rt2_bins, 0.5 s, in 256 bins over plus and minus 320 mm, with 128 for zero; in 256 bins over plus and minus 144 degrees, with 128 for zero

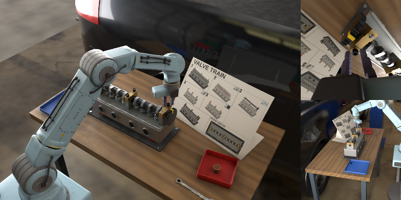R 632 -172 195, 0 -1 -100, -78 62 -1, 21. Base. Camera -224 -666 1030, 63 44 -64, 57 -82 0

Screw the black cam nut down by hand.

0 128 132 128 128 128 181 180 128 128 128
